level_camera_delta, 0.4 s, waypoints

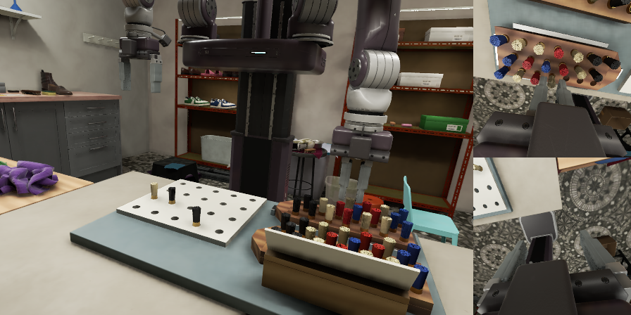R -261 22 778, 0 100 0, -91 0 42, 94. L 230 186 492, 0 100 0, -91 0 41, 19. Base. Camera 270, 2 25 97, 100 -6 0

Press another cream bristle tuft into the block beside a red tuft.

R500500501500500500500 L501490500500500500483 B500500500
